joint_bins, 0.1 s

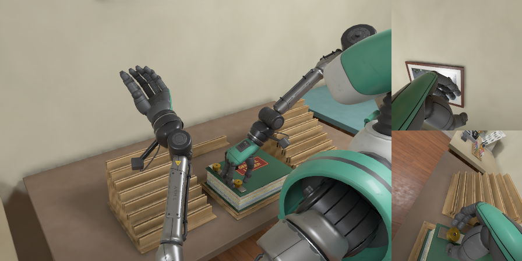R joints 132 35 -143 121 101 -15 3, 411 -47 97, -1 -1 -100, 40 92 -1, 35, tips 15 21 125, 24 71 125, 6 72 125, -10 40 66, -21 39 60. L joints 34 56 -20 129 -17 -31 -64, 558 232 470, 65 23 73, -62 71 32, 34, tips 15 -22 125, 21 -71 125, 4 -72 126, -13 -72 121, -28 -74 110. Torso joints 257. Base. Camera -67 662 738, 60 -64 -48, -72 -69 2

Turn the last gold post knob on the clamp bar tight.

127 128 129 128 126 128 130 67 128 128 128 128 128 128 128 127 128 128 128 128 128 128 128 128 128 128 128 128 128 128 90 128 128 128 128 128 128 128 128 128 128 128 128 128 128 128 128 128 128 128
